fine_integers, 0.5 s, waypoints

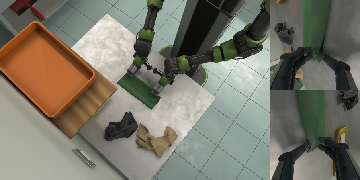R 388 -123 851, 67 0 -74, 74 0 67, 18, tips 0 -19 145, 12 16 146, -12 15 146. L 380 55 851, 66 0 -75, -75 0 -66, 16, tips 0 18 145, 12 -18 146, -12 -13 145. Base. Camera 729 210 2141, -21 -19 -96, -66 75 0
38763,-12288,85107,17974,17944,6878,1798,0,-1931,14474,1152,1612,14610,-1151,1540,14603,37985,5471,85086,-18015,17943,-6821,1583,0,1758,14513,1152,-1755,14626,-1151,-1315,14543,0,0,0

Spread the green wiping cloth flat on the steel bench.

36804,-12284,86785,18646,17817,6743,3052,0,-2431,14574,1151,2312,14710,-1151,2340,14703,36007,5430,86760,-18688,17787,-6717,3137,0,2533,14553,1152,-2418,14679,-1151,-2396,14666,10,2,0
